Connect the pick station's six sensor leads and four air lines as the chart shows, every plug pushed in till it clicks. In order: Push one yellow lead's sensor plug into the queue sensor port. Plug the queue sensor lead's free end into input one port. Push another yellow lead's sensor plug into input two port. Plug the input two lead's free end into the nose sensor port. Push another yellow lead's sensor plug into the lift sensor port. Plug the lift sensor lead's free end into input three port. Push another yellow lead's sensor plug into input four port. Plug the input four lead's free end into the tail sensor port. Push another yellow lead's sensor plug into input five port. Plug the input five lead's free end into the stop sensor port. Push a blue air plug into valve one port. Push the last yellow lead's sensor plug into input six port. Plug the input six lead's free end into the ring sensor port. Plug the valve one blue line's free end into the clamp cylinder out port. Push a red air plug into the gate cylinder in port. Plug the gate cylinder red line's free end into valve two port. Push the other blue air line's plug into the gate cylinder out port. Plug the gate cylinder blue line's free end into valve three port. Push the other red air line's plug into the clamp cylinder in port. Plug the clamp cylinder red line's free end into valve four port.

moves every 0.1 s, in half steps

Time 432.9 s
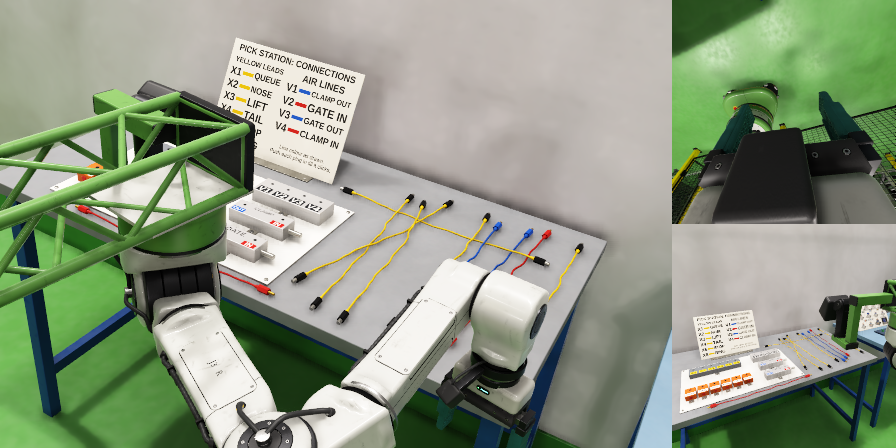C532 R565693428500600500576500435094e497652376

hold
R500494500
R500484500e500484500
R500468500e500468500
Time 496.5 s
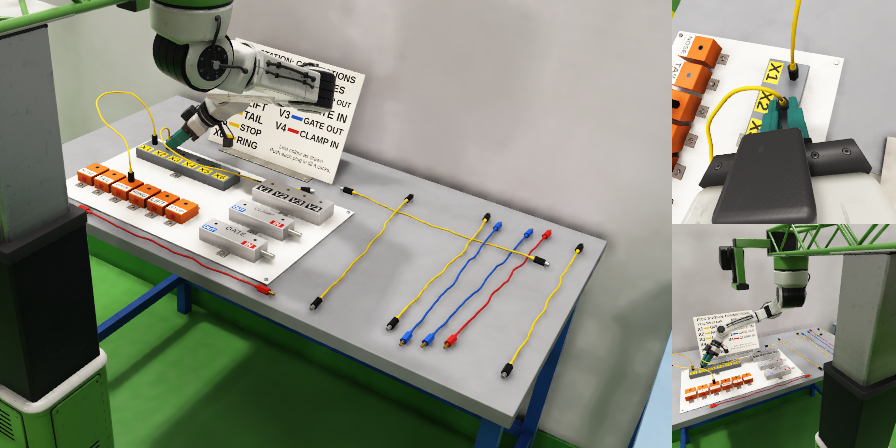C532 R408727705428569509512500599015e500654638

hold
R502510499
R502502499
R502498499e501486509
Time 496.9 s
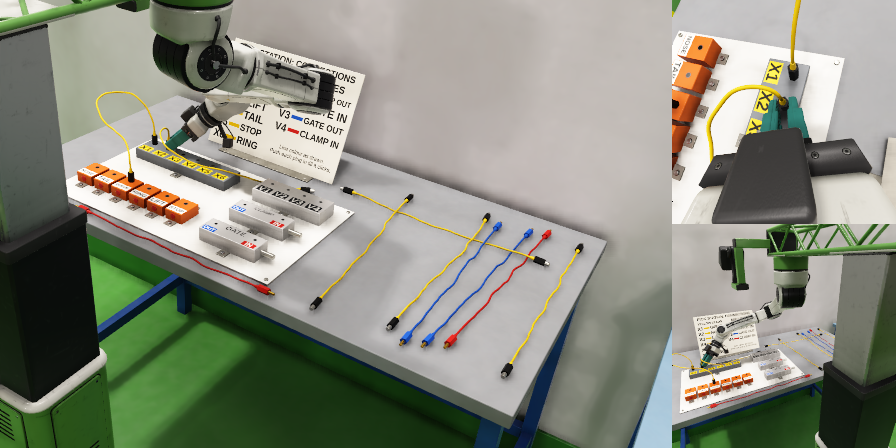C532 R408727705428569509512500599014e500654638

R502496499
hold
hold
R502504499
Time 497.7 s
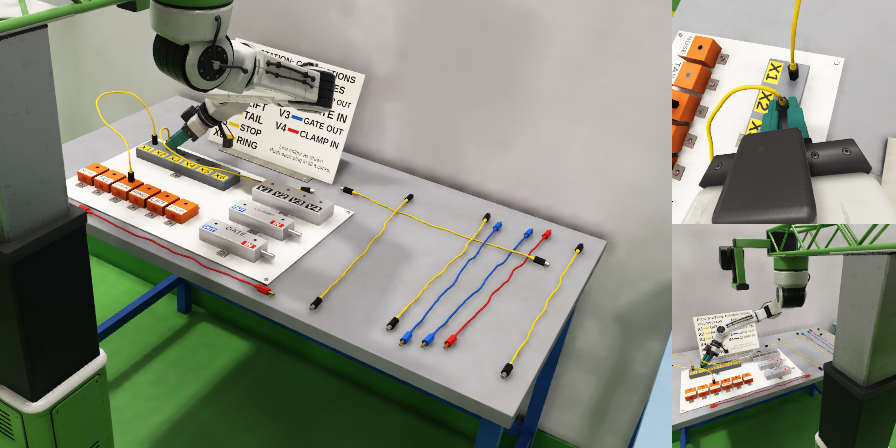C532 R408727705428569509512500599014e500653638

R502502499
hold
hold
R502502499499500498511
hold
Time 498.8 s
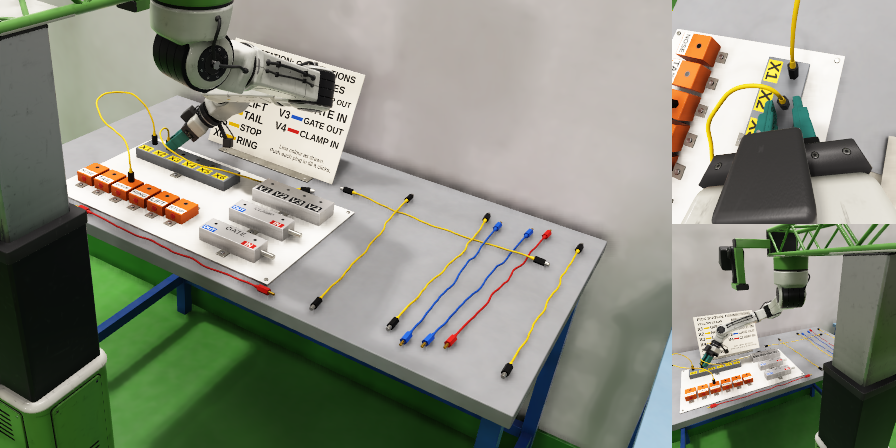C532 R408728705429570509512500599025e500653638

R503494498
R511488498
R524476498
R536462495
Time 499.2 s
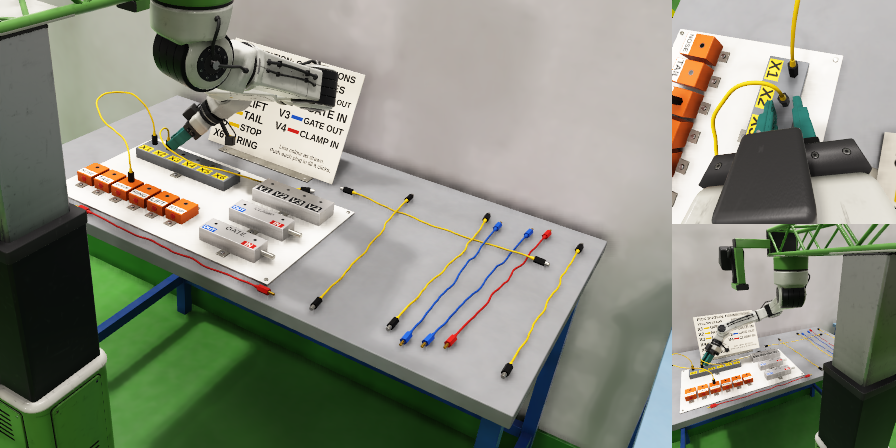C532 R411725704429570509512500599025e503651637

R552446493501500502500e544466476
R567434491e552458470
R580424490500500496500e557444467
R585420487497500488500e555428470
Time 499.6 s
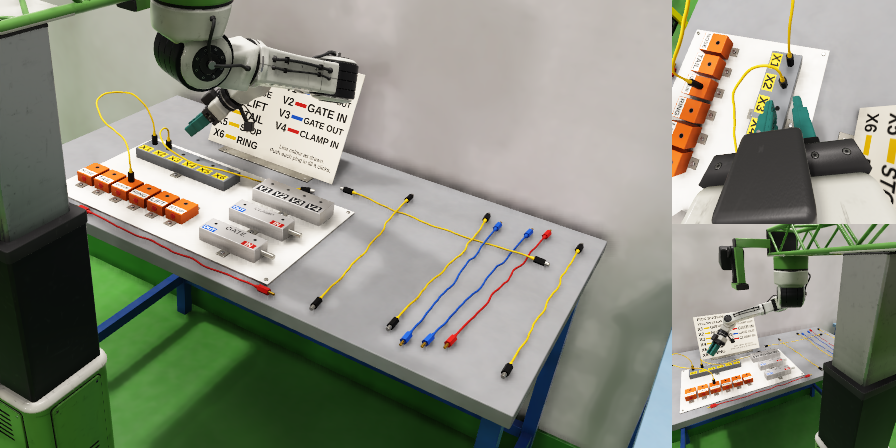C532 R424712703430570509513499599025e513642631

R589420482495500475500e548402479
R595426479494500462500e535382489
R598442473492500447500
R601460467489502434500e500362507
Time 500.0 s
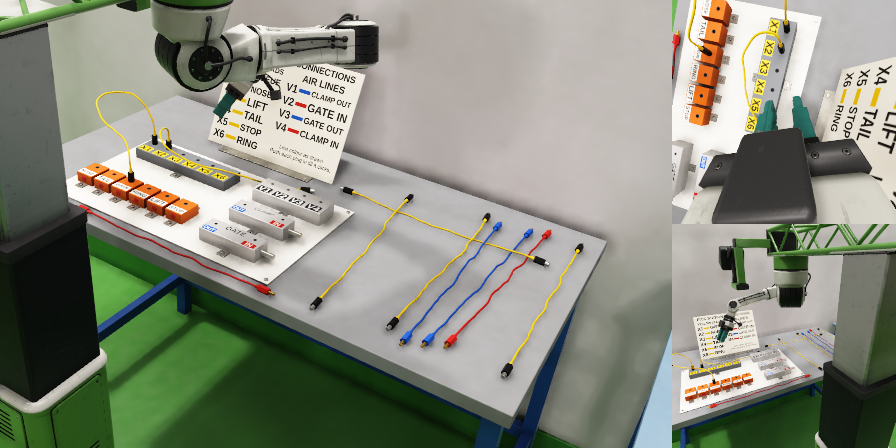C532 R444697698450587507513500599025e521619628

R603486458490502427500e481376518
R603508454489502425500e467402526
R601528450489502425500e457434537
R596542451488502424500e448464549
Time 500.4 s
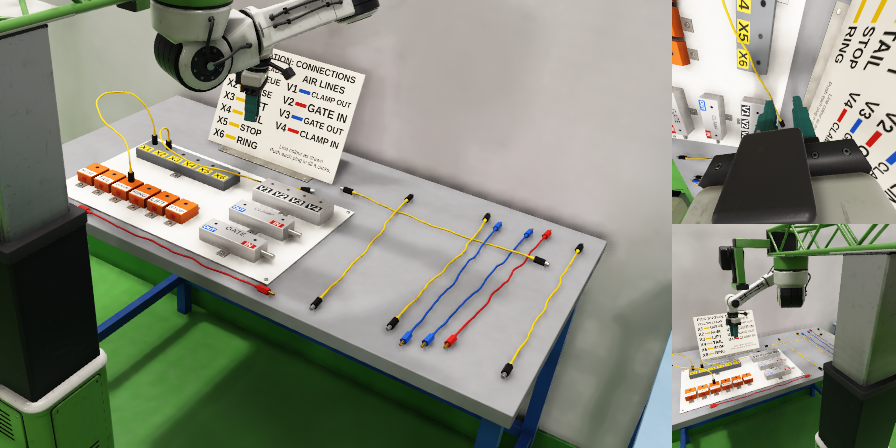C532 R466698689501600500515500599025e516598632

R586558452488502424500e440502563
R571570459490502427500e449560563
R550576466490500436500e465612548
R532576472492500447500
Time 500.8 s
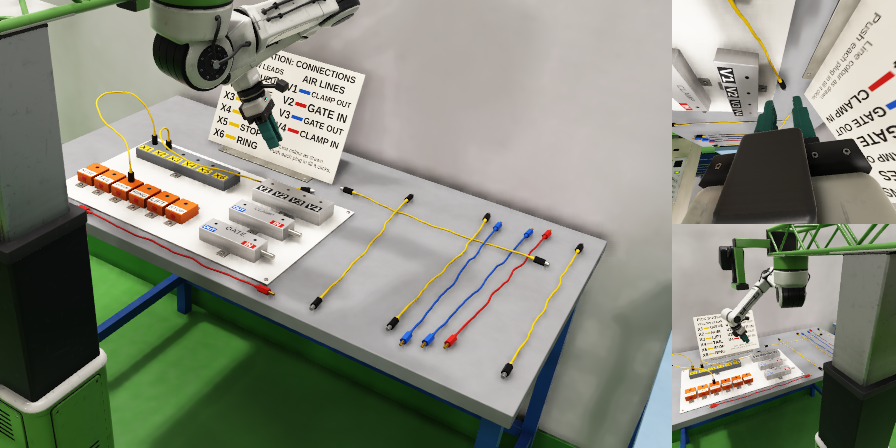C532 R481711680549587492516500599025e507608643

R518562480494500462500e470600524
R511544487497500474500e475568517
R507526491499500487500e484536509
R502510499
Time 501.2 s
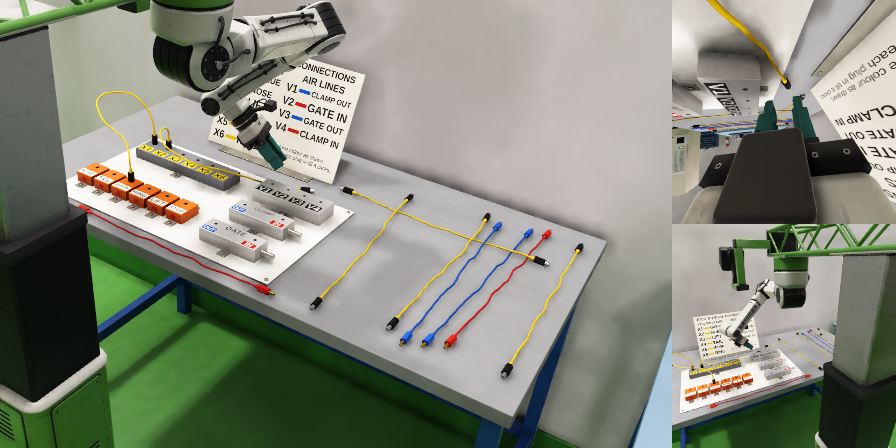C532 R484721677566575489517500599025e502622648

hold
hold
hold
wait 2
R506504499500498500500
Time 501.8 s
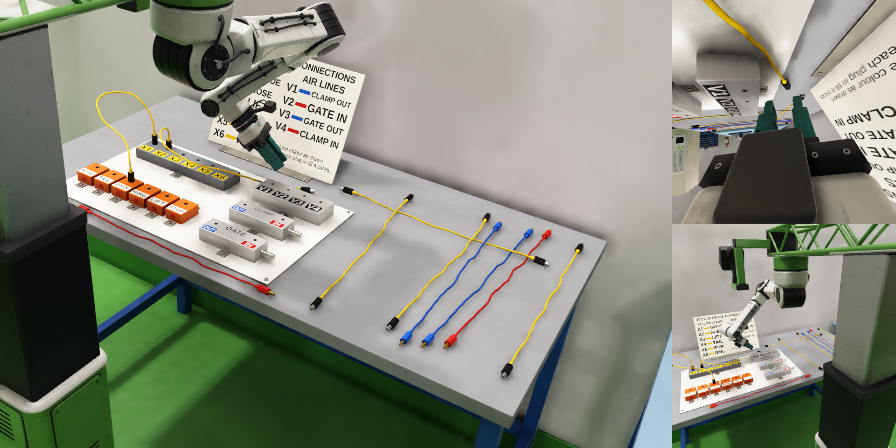C532 R484722677566574489516500599025e502623648

R517510497499496503500
R536522495500492504500e538524466
R550532494501486506500e557546443
R556542493501486509500e560558432
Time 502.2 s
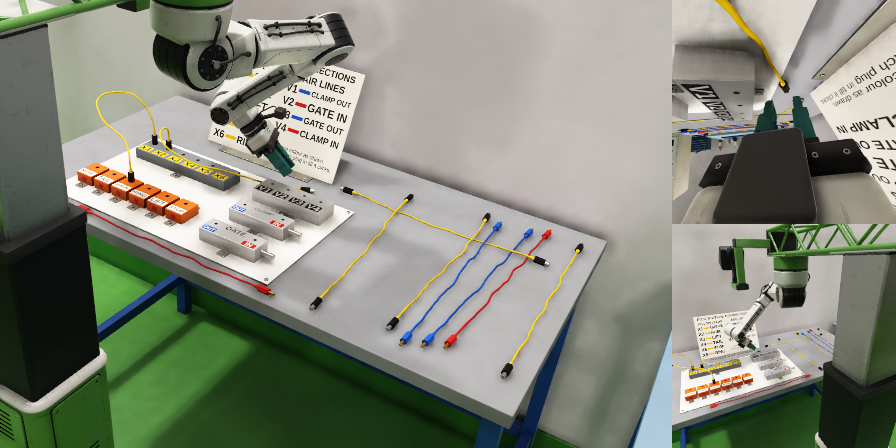C532 R491726676564576493511500599025e509628641

R553542495501486509500e553554432
R539538496501490506500e531542454
R524530498502494503500e518536467
R511520498e509532476
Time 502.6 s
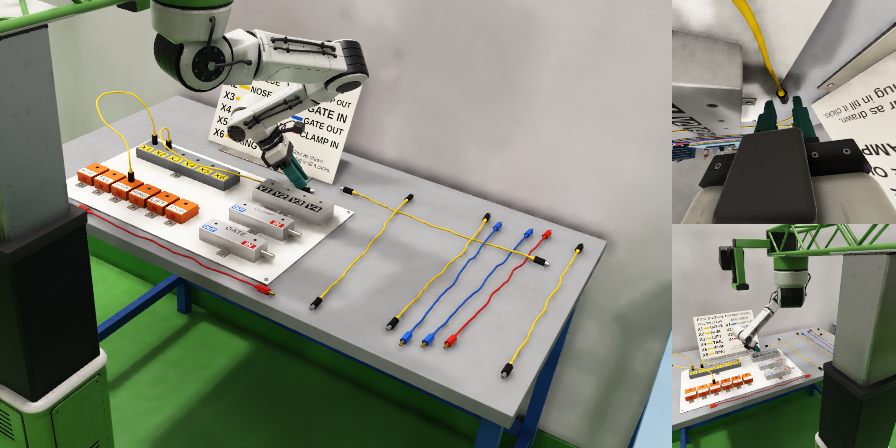C532 R500734675561579498503500600025e516637630

R504512500e504526484
R502506511e496514498
R500502521
R500500523
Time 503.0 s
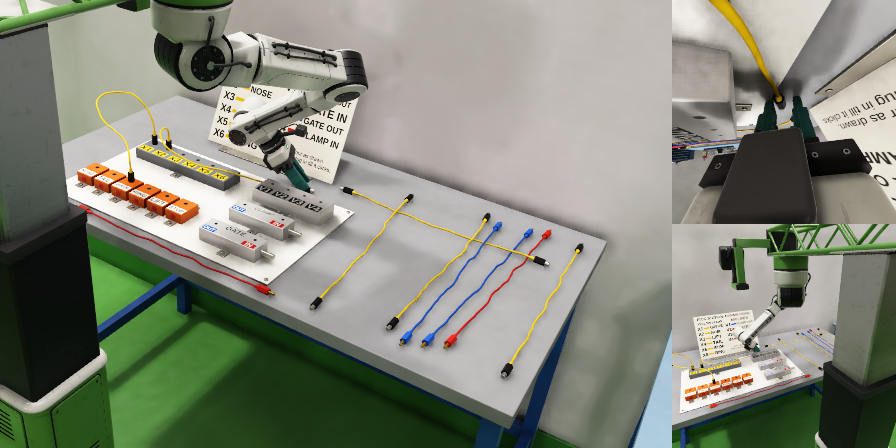C532 R501736677561579498503500600025e516641629

R499502519
R500504512
R500506504
R500504500
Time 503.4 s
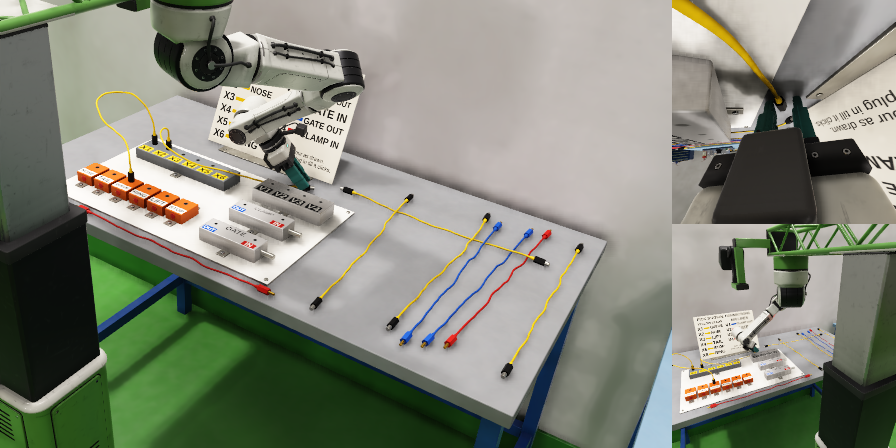C532 R501737680561580498503500600025e514641630

hold
hold
hold
R500500500500500500474
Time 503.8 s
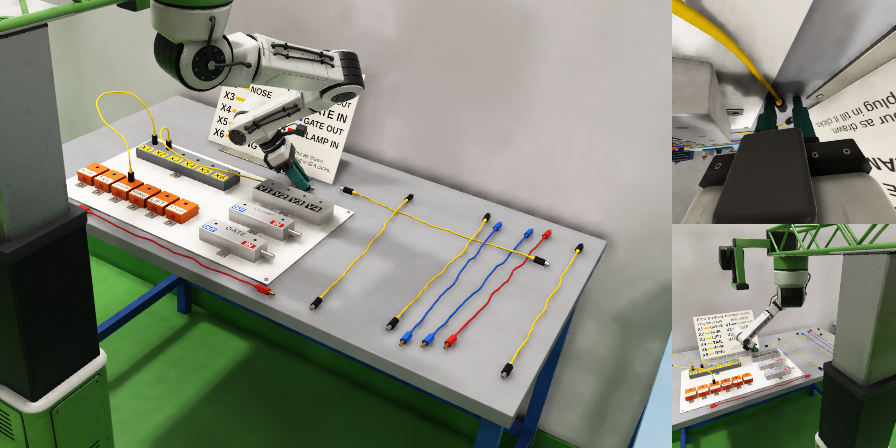C532 R501737680561579498503500600025e514642630

hold
hold
hold
hold
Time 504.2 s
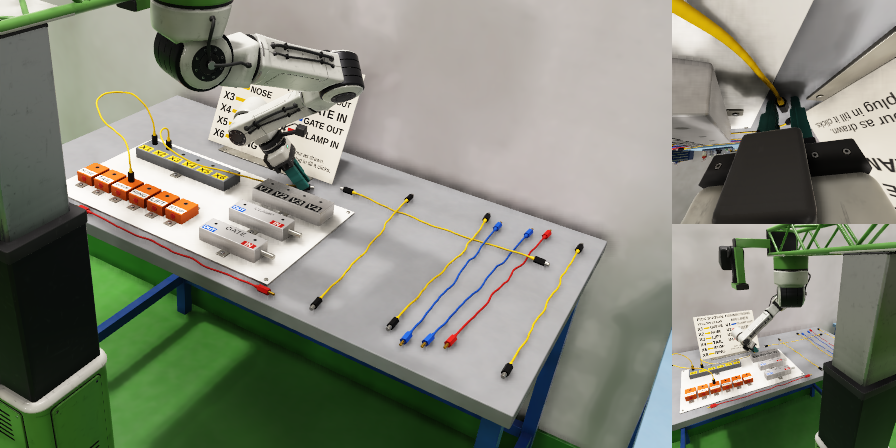C532 R501737680561580498503500600016e514642631

hold
hold
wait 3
R499492498
R496480500
